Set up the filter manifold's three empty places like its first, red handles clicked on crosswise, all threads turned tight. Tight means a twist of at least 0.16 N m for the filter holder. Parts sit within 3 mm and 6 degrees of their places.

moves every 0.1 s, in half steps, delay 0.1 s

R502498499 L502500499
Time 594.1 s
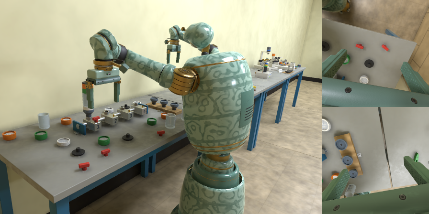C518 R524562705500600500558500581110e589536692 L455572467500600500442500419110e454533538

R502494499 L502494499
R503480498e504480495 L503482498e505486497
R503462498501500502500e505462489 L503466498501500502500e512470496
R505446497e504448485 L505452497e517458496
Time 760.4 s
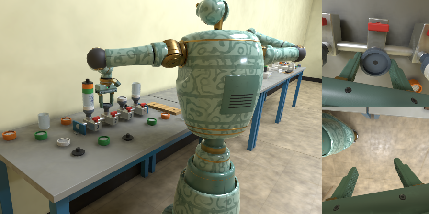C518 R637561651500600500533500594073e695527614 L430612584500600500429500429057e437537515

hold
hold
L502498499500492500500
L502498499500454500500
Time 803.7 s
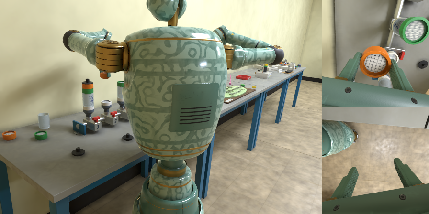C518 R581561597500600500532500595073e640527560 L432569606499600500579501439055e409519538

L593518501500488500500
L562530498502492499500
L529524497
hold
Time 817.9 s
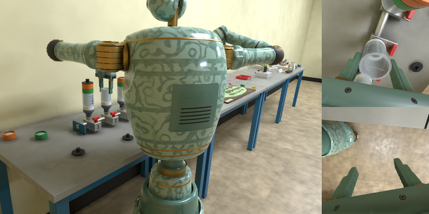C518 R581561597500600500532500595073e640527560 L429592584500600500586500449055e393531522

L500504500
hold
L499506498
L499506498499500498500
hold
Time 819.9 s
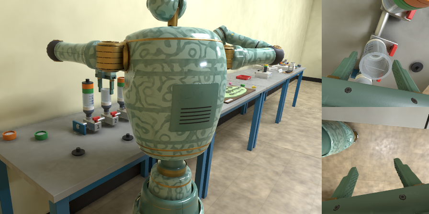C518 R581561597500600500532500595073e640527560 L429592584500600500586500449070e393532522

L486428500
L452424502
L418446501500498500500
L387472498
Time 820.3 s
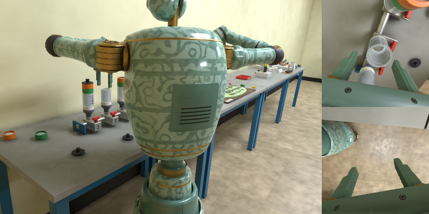C518 R581561597500600500532500595073e640527560 L420579584500600500586500449070e391524518

L371492490500498500503
L369516477
L374534463
L383550448
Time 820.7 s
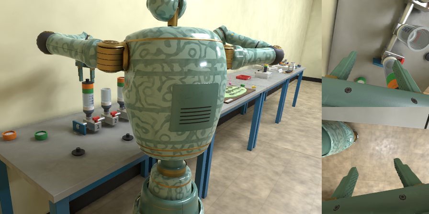C518 R581561597500600500532500595073e640527560 L394581580501600500587499450073e386524508

L394556435501498502500
L408562420
L422564408
L437566400498498501500
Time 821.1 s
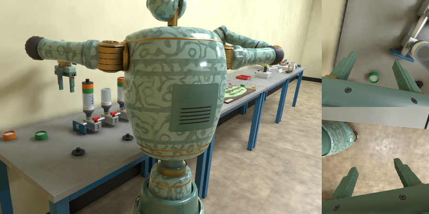C518 R581561597500600500532500595073e640527560 L376592567500600500587500451073e381530493

L451568395
L465572390500498500500
L473574387
L483574388500498500500
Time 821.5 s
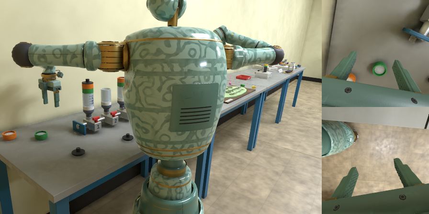C518 R581561597500600500532500595073e640527560 L366607545500600500588500452073e380534474

L492574394
L497568419500498500500
L499556450
L500534476
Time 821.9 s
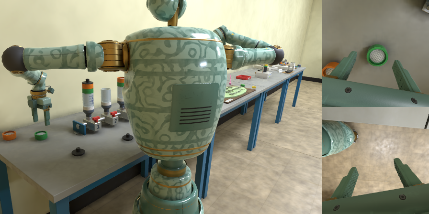C518 R581561597500600500532500595073e640527560 L364622526500600500588500453073e381535463

hold
hold
L500498500
L500502500
L503518500
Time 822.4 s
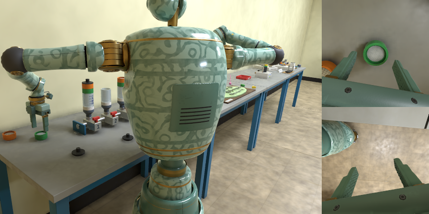C518 R581561597500600500532500595073e640527560 L364625524500600500588500453073e382536463

L503536500
L503542500
L500536500500500503500
L500524500
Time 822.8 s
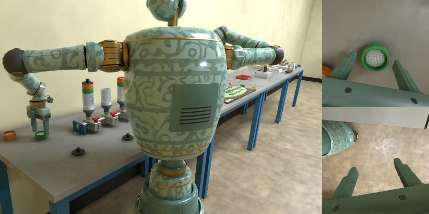C518 R581561597500600500532500595073e640527560 L365632524500600500588500453073e381538466

L502514499
hold
hold
hold
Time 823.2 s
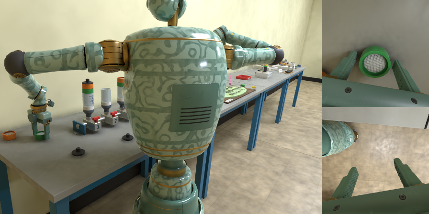C518 R581561597500600500532500595073e640527560 L365635524499600500588500453073e381539467

L500500500500500500478
hold
hold
hold
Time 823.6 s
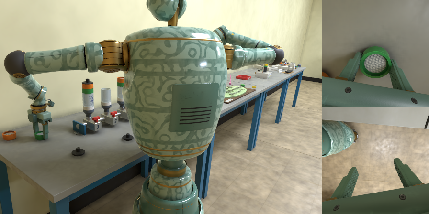C518 R581561597500600500532500595073e640527560 L365635524499600500588500453055e381539467

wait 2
L500464514
L501430533
L503412564
L506414586
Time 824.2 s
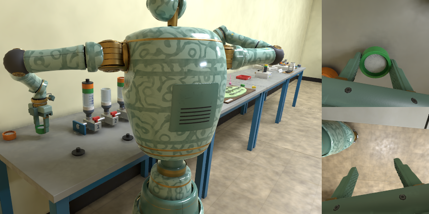C518 R581561597500600500532500595073e640527560 L365623530499600500588501453055e381537468

L511414600e493484566
L516416603500502500500e495480574
L525416602e500478580
L534418598
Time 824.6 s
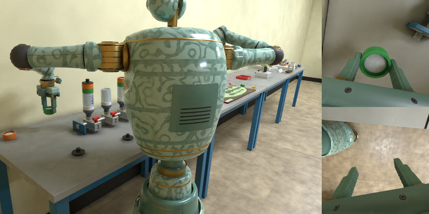C518 R581561597500600500532500595073e640527560 L369604554499600500588500452055e380533483

L546420594
L556424590
L569426581
L582428572502502499500
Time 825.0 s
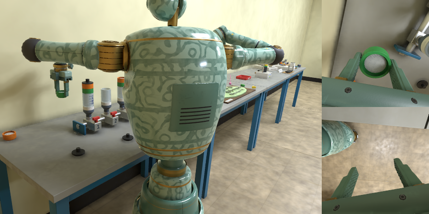C518 R581561597500600500532500595073e640527560 L382588572499600500588501452055e382528499

L596434560
L606442550
L616450536
L622462525
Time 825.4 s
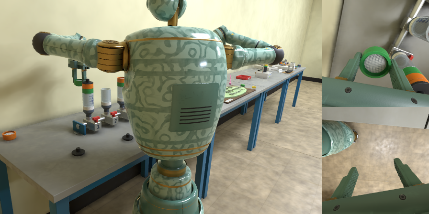C518 R581561597500600500532500595073e640527560 L401577581499600500588501452055e387522511

L626482512
L620502501499502498500
L595520497
L563530495
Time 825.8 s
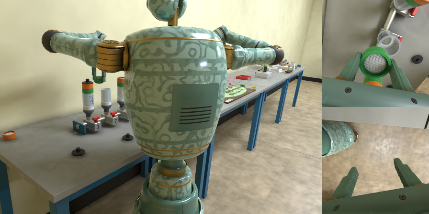C518 R581561597500600500532500595073e640527560 L425577583499600500587501451055e392522519

L531524495
hold
hold
hold
L500502500
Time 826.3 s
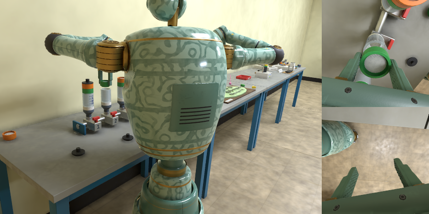C518 R581561597500600500532500595073e640527560 L429580582500600500587500451055e392524520

L501506502
L501508504
L501510504
L501510504
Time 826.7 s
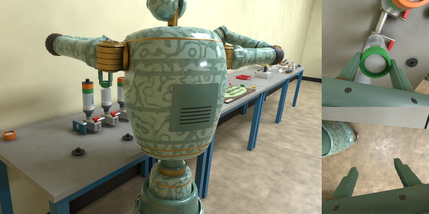C518 R581561597500600500532500595073e640527560 L429581583500600500587500451055e393525521

L502510503
L501510502
L502510499
L502508499
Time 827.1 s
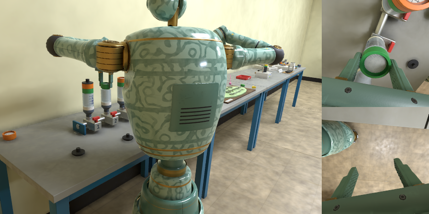C518 R581561597500600500532500595073e640527560 L429584584500600500587500451055e393527522

L502506499
L502508499
L502510499
L502510499
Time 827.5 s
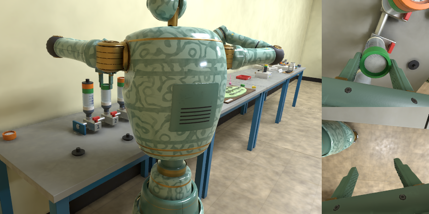C518 R581561597500600500532500595073e640527560 L429585584499600500587501451055e393527522

L502498499
hold
hold
L499500498
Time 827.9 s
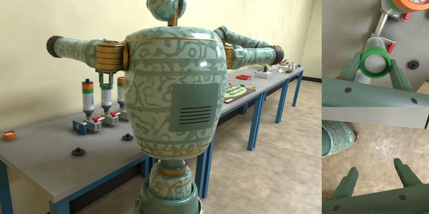C518 R581561597500600500532500595073e640527560 L430585584500600500587500451055e393527522

hold
hold
L502500499500500500515
hold
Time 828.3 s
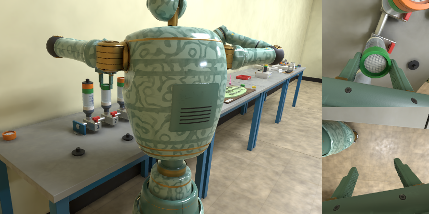C518 R581561597500600500532500595073e640527560 L429585584500600500587500451063e393527522

hold
hold
L499498498
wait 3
L496460498
L487422492
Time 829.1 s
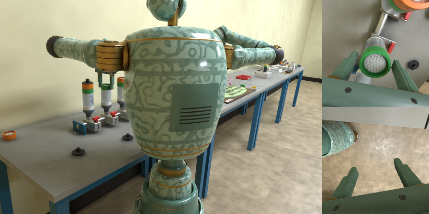C518 R581561597500600500532500595073e640527560 L429583584500600500587500451070e393526522

L460404474
L431408453
L410416441
L402426437500500500503
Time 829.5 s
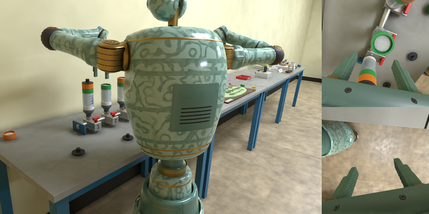C518 R581561597500600500532500595073e640527560 L417564576500600501587500451070e388516510

L394446432
L389470429498502501500
L388510427
L392542429
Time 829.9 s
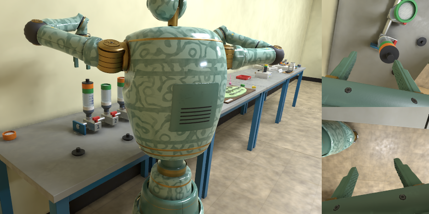C518 R581561597500600500532500595073e640527560 L398556563500600501587500450073e382514491

L397566433
L402578437
L408584438
L409586439
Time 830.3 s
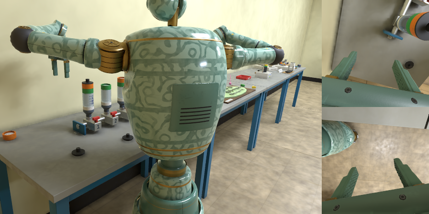C518 R581561597500600500532500595073e640527560 L374573548500600500587500450073e380522476

L410588441
L411588442
L413588441
L414590443501502502500
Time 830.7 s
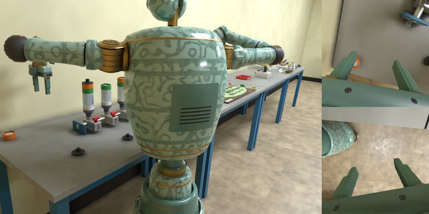C518 R581561597500600500532500595073e640527560 L358589538500600500587500450073e380528469

L414592443
L415594445
L417594448
L425592452
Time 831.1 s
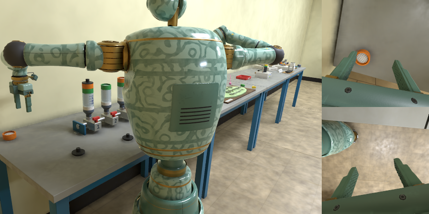C518 R581561597500600500532500595073e640527560 L338611524500600500586500449073e380533471

L443582464
L463566479
L483538493
L494512499
